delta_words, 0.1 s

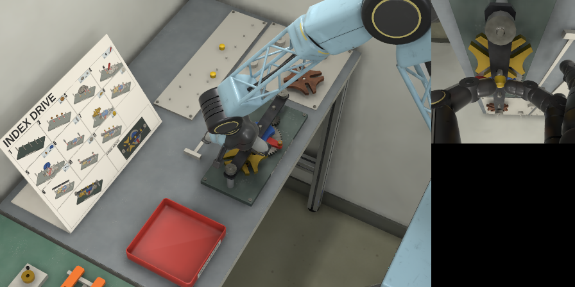R 74 1286 1047, 22 89 39, -87 -1 50, 10, tips 0 -22 158, 30 95 176, 0 11 161, -30 100 175. Base. Camera 1371, 0 78 63, 100 0 0

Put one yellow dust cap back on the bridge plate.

R left 1 down 3 near 2 tipaway 5 tipright 3 close 10t500509496i500500500m500486492r500500500 B500500500
